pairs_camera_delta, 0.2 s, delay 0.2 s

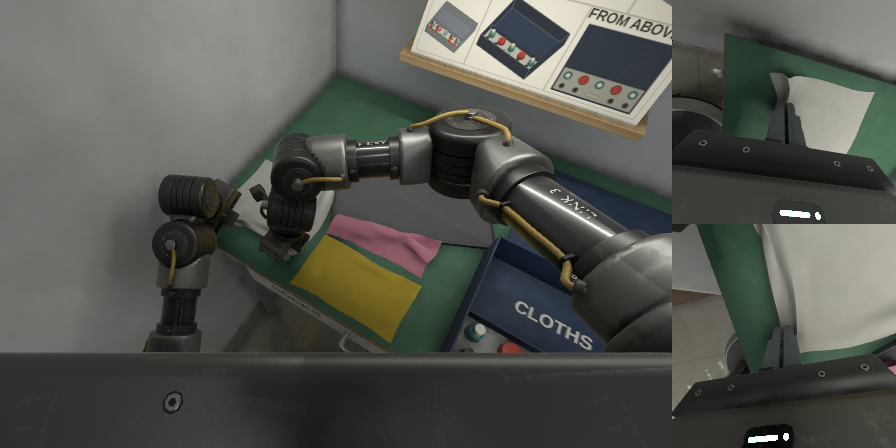R -118 50 699, -22 36 91, 53 -74 42, 2. L -247 -18 737, -1 13 99, 50 -86 12, 2. Base. Head 0 60. Camera 648, 0 -50 -87

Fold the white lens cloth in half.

R: position x=-1 y=+4 z=-1 rotation rx=-0.1 ry=+0.1 rz=-0.1 grip=-2 | L: position x=-4 y=+3 z=-1 rotation rx=+0.0 ry=-0.5 rz=-0.1 grip=-2 | head pan=+0.1 tilt=+0.0
